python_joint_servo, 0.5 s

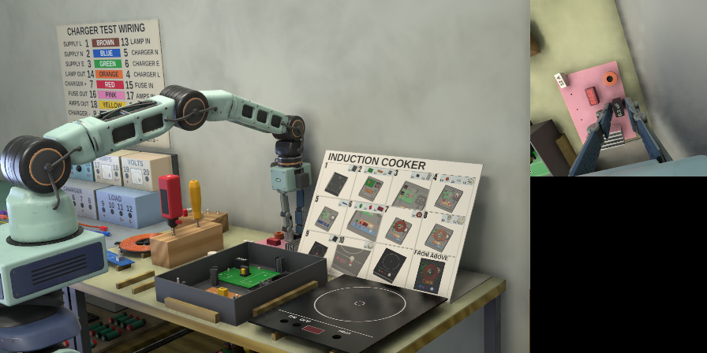R joints 7 74 9 38 -10 68 -87, 722 -53 40, 0 0 -100, 100 -7 0, 30. Torso joints 378. Base. Camera -723 -1324 613, 71 67 -21, 67 -74 -7
arm.servo_j([0.126, 1.299, 0.160, 0.656, -0.170, 1.194, -1.524])
arm.gripper.move(0.030)
torso.move(0.378)
base.move(0.000, 0.000, 0.000)

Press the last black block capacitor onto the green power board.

arm.servo_j([0.126, 1.300, 0.160, 0.658, -0.171, 1.190, -1.523])
arm.gripper.move(0.009)
